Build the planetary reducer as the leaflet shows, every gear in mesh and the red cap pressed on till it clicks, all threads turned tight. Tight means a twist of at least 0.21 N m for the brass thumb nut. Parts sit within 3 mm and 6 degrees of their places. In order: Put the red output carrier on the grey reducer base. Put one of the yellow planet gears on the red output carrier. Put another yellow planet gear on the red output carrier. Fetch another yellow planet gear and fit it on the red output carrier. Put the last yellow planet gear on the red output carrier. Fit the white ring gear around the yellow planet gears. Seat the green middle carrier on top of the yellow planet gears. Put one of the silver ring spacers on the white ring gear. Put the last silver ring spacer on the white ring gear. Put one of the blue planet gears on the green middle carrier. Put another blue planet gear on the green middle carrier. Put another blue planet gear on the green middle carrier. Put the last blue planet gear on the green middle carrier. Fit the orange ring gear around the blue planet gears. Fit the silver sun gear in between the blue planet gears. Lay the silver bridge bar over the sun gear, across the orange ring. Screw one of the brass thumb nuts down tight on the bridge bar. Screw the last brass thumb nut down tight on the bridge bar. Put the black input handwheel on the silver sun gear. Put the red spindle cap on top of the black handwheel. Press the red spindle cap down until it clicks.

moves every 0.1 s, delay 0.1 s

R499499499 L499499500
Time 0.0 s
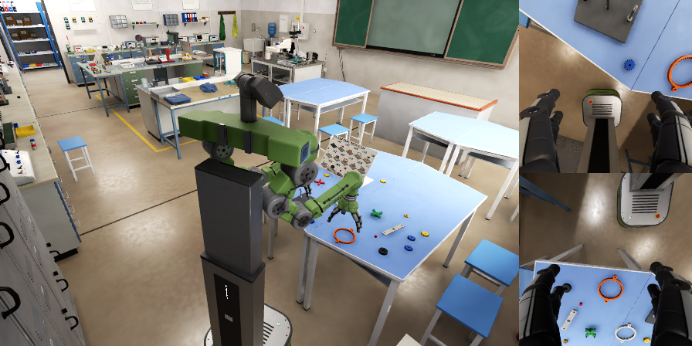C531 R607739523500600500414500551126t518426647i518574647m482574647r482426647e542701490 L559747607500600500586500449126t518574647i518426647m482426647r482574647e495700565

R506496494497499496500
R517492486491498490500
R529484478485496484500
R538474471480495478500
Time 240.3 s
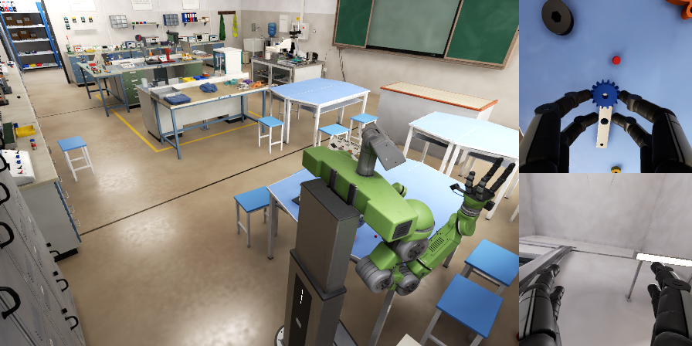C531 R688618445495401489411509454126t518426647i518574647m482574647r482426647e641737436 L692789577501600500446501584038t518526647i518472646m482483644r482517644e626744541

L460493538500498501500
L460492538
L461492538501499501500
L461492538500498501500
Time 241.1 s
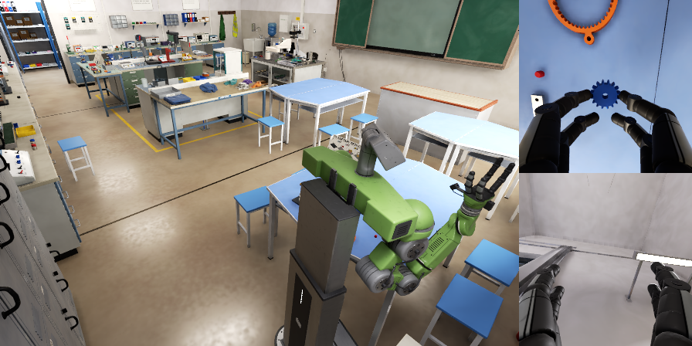C531 R688618445495401489411509454126t518426647i518574647m482574647r482426647e641737436 L659783609501600499443501582038t518526647i518472646m482483644r482517644e613742551

L462491537
L461492537500498500500
L461492537
L461492537501498501500
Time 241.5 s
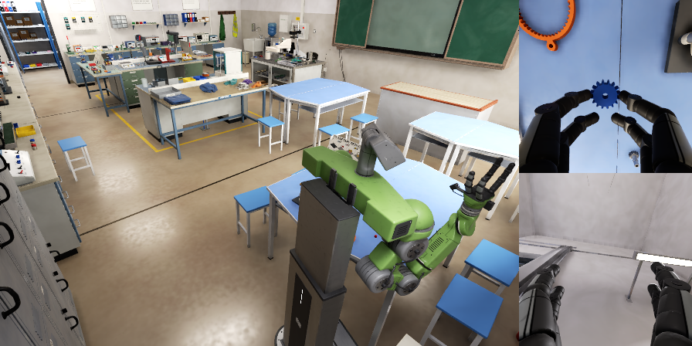C531 R688618446495401489411509454126t518426647i518574647m482574647r482426647e641737436 L643780626501600499441501581038t518526647i518472646m482483644r482517644e609739559

L461491537501498501500
L461491536
L461491536501499500500
L462491536
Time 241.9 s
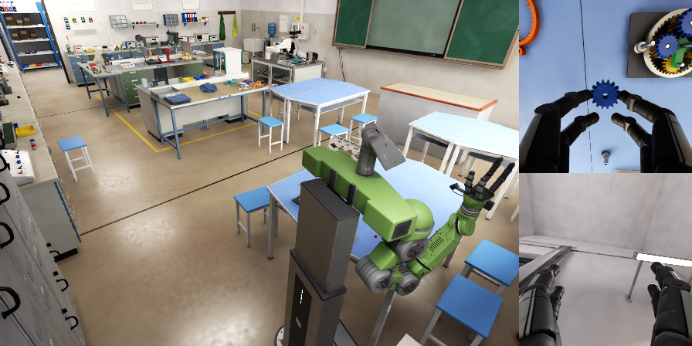C531 R687618446495401489411509454126t518426647i518574647m482574647r482426647e641737436 L626777641500600499439501579038t518526647i518472646m482483644r482517644e604734569

L461491536501498500500
L460493535
L459496532500499500500
L459504525500499500500
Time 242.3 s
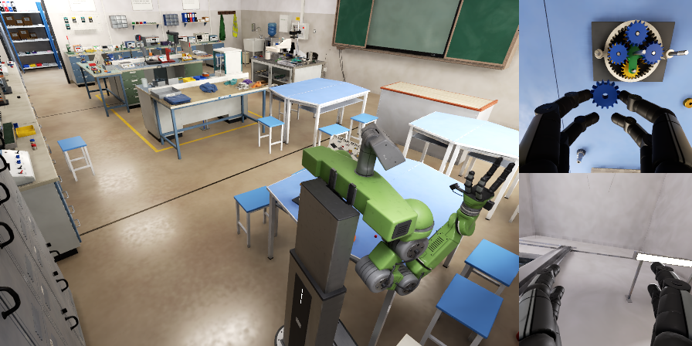C531 R687618446495401489411509454126t518426647i518574647m482574647r482426647e641737436 L610775657501600499438502578038t518526647i518472646m482483644r482517644e599727581

L462514517501499500500
L476524507
L491529501
L500526498
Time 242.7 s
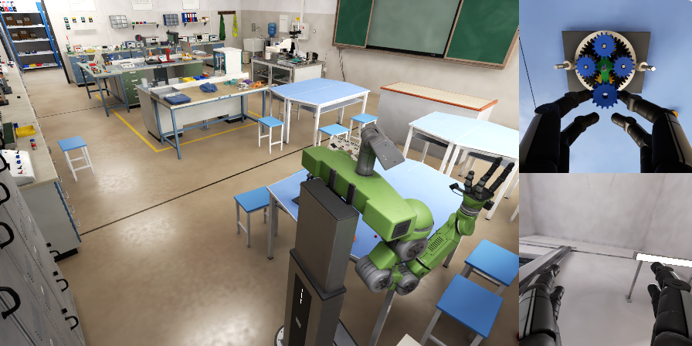C531 R687618446495401489412509454126t518426647i518574647m482574647r482426647e641737436 L597782664501600498437502578038t518526647i518472646m482483644r482517644e592725588

L501518498
L500508499
hold
hold
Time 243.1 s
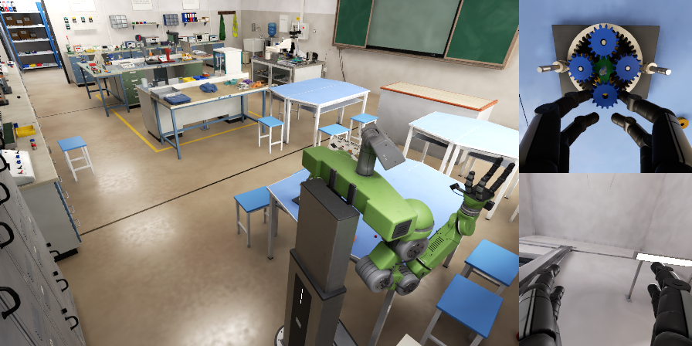C531 R688618446495401489411509454126t518426647i518574647m482574647r482426647e641737436 L597789664501600499437501578038t518526647i518472646m482483644r482517644e592728587

hold
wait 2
L500499498
L500499497
hold
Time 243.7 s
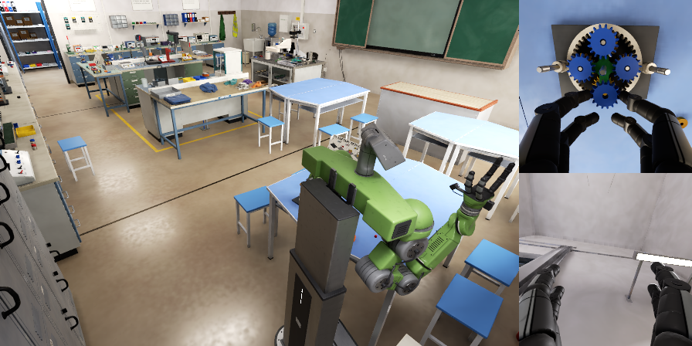C531 R687618446495401489411509454126t518426647i518574647m482574647r482426647e641737436 L597789663501600499437501578038t518526647i518472646m482483644r482517644e592728587

hold
hold
L500500498
L500501497501501500500
L500503497
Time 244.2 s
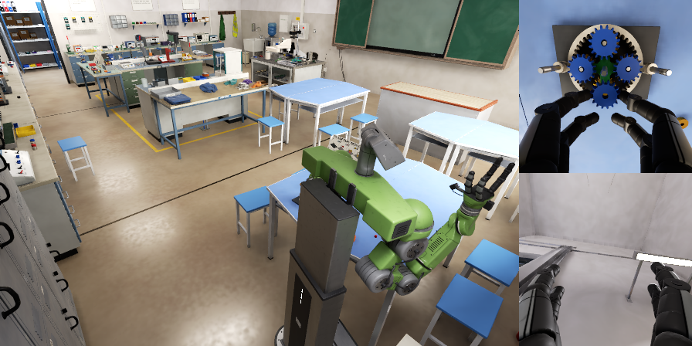C531 R687618446495401489411509454126t518426647i518574647m482574647r482426647e641737436 L597789663501600499437501578038t518526647i518472646m482483644r482517644e592729586

L500504499
L500505499
L500506499
L500506499
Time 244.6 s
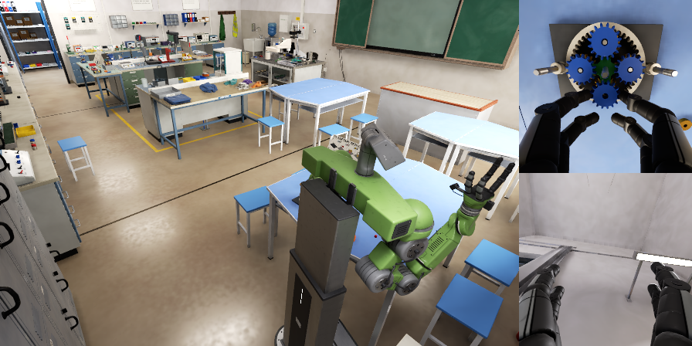C531 R687618446495401489411509454126t518426647i518574647m482574647r482426647e641737436 L597791663501600500438501578038t518526647i518472646m482483644r482517644e592730586

L500505499
hold
L499500498
hold
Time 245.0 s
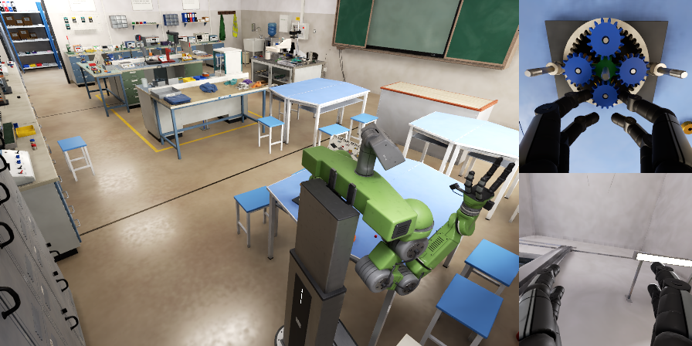C531 R687618446495401489411509454126t518426647i518574647m482574647r482426647e641737436 L597793663501600500438501578038t518526647i518472646m482483644r482517644e592730586

hold
hold
Lt500494498i500508498
Lt500498500i500503500
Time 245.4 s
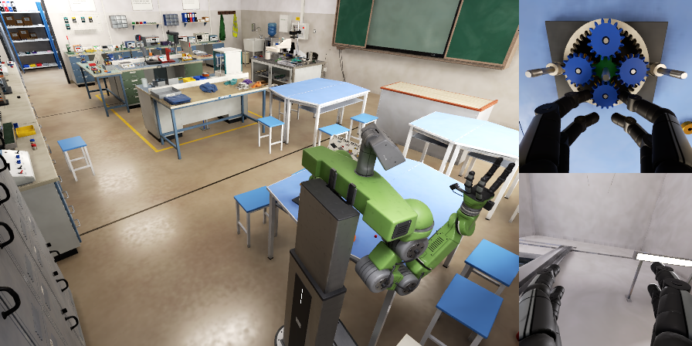C531 R687618446495401489411509454126t518426647i518574647m482574647r482426647e641737436 L597793663501600500438500578037t518526647i518473646m482483644r482517644e592730586

Lt500501500i500499500m500499500r500501500
Lt500501500i500499500m500498500r500502500
Lt500502500i500498500m500497500r500503500
Lt500502500i500498500m500497500r500503500
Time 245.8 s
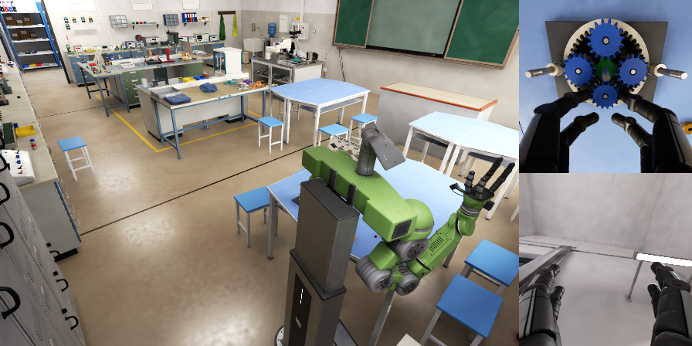C531 R687618446495401489411509454126t518426647i518574647m482574647r482426647e641737436 L597793663500600500438501578041t518527647i518471647m482482644r482518644e592731586

Lt500506500i500495500m500492501r500508501
Li500495500m500488502r500512502
Li500497500m500489502r500511502
Lt500501500m500492501r500508501
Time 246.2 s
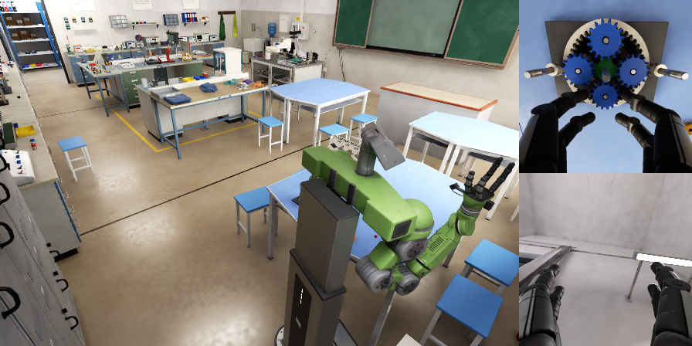C531 R687618446495401489412509454126t518426647i518574647m482574647r482426647e641737436 L597794663501600500438501578050t518533647i518467647m482475645r482525645e592731585

Lm500496501r500504501
hold
hold
L500493499t500505500i500495500m500494500r500506500
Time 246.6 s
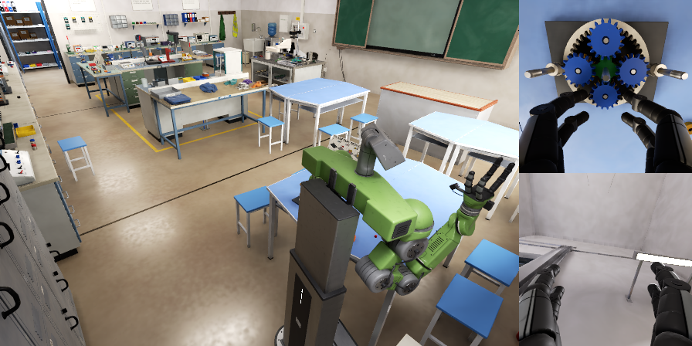C531 R687618446495401489411509454126t518426647i518574647m482574647r482426647e641737436 L597794663501600500438501578051t518534647i518466647m482467647r482533647e592731585

L500487499t500511500i500489500m500489500r500511500
L500480499t500516500i500485500m500484500r500516500
L500476499t500517500i500483500m500482500r500518500
L499475498t500517500i500482500m500482500r500518500
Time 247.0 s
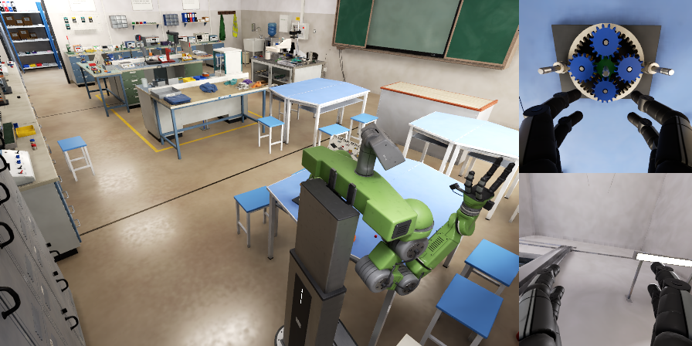C531 R687618446495401489411509454126t518426647i518574647m482574647r482426647e641737436 L597788663501600500438500578077t518547647i518454647m482454647r482546647e592730585

L500475498t500516500i500482500m500482500r500518500
L504474498t500518500i500482500m500482500r500518500
L511474496i500486499m500486499r500514499
L525480489499501500500
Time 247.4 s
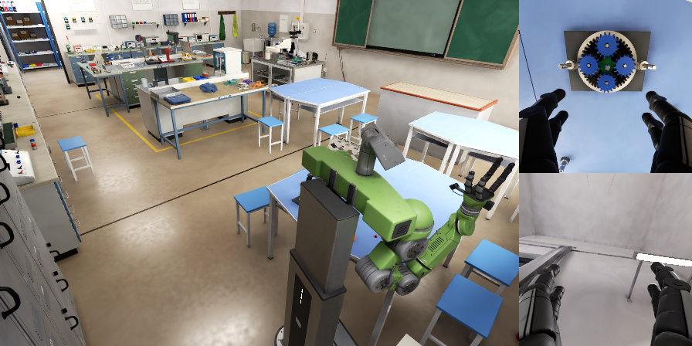C531 R687618446495401489411509454126t518426647i518574647m482574647r482426647e641737436 L598777662501600500438500578123t518570647i518431647m482431647r482569647e593726586

L538487482500502501500t500502500i500497500
L543493474500502501500m500499500r500501500
L542497467500503500500
L540500463499503500500
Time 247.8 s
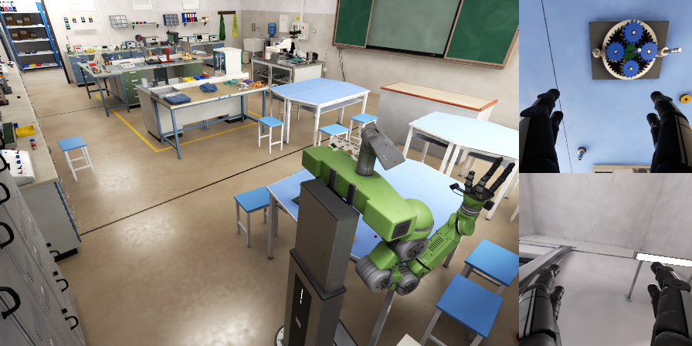C531 R688618446495401489411509454126t518426647i518574647m482574647r482426647e641737436 L614772654500600501440499580126t518574647i518425647m482426646r482574646e599727581

L537502461499503500500
L534504459499503500500
L530508456499503500500
Re500501500 L529510454499503500500e505510467
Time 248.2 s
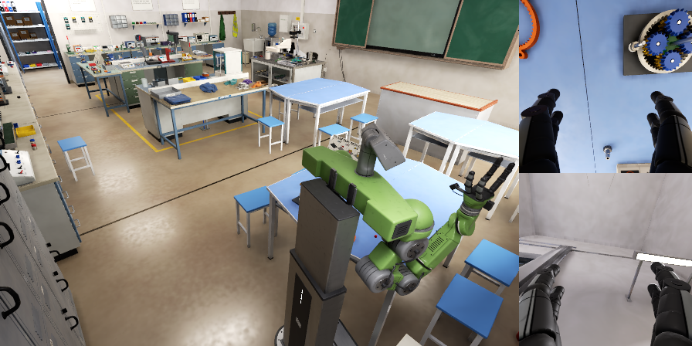C531 R687618446495401489411509454126t518426647i518574647m482574647r482426647e641737436 L630774638499600501443499582126t518574647i518426647m482426646r482574646e604732569

Re501501500 L528511454499503500500e503509467
L527510454499503499500
L526511453499503499500
L526511454499503500500
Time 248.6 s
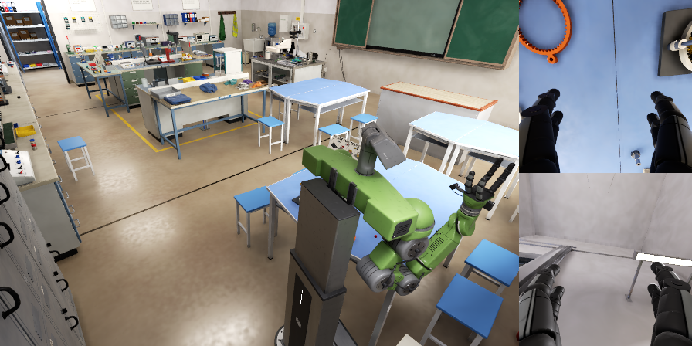C531 R687618446495401489411509454126t518426647i518574647m482574647r482426647e641737436 L642778619500600501447499585126t518574647i518426647m482426646r482574646e606737555

L527511454499503500500
L527511454
L527511454499502500500
L526511454499502500500
